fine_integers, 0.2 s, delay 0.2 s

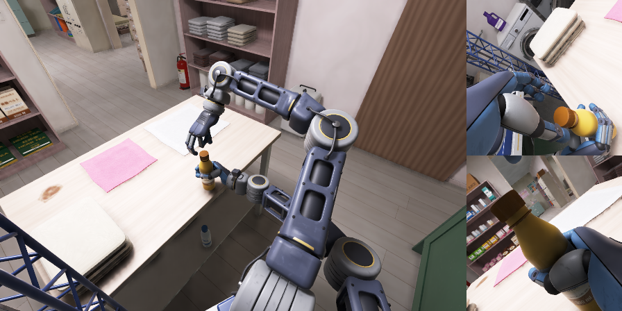R 215 602 817, -96 27 -5, 27 96 -2, 9, tips 12 28 102, 17 51 102, 4 48 101, -10 51 99. L 239 597 936, 0 0 -100, 91 42 0, 53, tips 9 -6 106, 23 -73 103, 5 -72 105, -8 -33 56. Camera 98 76 1396, 32 65 -69, 90 -44 0
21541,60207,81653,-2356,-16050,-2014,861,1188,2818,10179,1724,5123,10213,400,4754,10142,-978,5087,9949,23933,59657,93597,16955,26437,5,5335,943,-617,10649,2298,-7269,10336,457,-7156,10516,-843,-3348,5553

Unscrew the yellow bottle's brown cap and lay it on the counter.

21560,60208,81680,-2358,-16067,-2020,0,1498,5812,8797,1712,3662,9757,414,4689,10065,-966,4507,9781,25074,59572,93452,19103,24865,76,5176,1123,-690,10497,2164,-7167,10395,438,-7180,10485,-846,-3349,5572
